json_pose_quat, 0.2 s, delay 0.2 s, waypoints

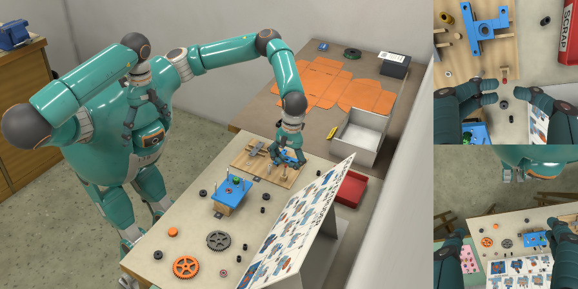R 277 -127 1147, 0 0 -100, 0 100 0, 126, tips 0 -75 146, 12 74 147, -12 74 147. L 557 197 932, 1 -1 -100, 100 -7 1, 20, tips 0 20 130, 12 -18 131, -12 -18 130. Base. Camera 937 -683 1783, -46 62 -64, 80 61 1
{"right": {"position": [0.277, -0.127, 1.147], "rotation": [0.000, 0.001, 1.000, 0.001], "gripper": 0.126, "thumb": [0.000, -0.075, 0.146], "index": [0.012, 0.074, 0.147], "middle": [-0.012, 0.074, 0.147]}, "left": {"position": [0.557, 0.197, 0.932], "rotation": [0.006, 0.730, 0.683, 0.001], "gripper": 0.020, "thumb": [0.000, 0.020, 0.130], "index": [0.012, -0.018, 0.131], "middle": [-0.012, -0.018, 0.130]}, "base": [0.000, 0.000, 0.000]}

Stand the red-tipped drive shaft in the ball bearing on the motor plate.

{"left": {"position": [0.554, 0.194, 0.916], "rotation": [0.005, 0.733, 0.680, 0.000], "gripper": 0.018, "thumb": [0.000, 0.018, 0.128], "index": [0.012, -0.015, 0.129], "middle": [-0.012, -0.015, 0.129]}}
